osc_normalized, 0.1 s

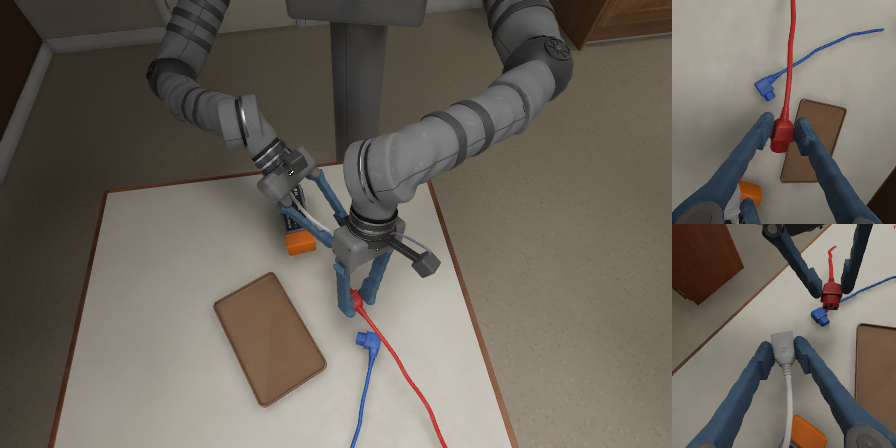R 606 50 151, 36 68 -64, 89 -46 0, 26. L 727 102 153, 32 -6 -95, 69 -67 28, 27. Camera 952 126 763, -51 -12 -85, -17 98 -3

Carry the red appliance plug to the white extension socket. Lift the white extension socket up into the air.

[0.051, -0.101, 0.009, 0.000, 0.000, -0.011, 0.98, -0.030, -0.081, 0.008, 0.003, 0.010, 0.064, 0.98]
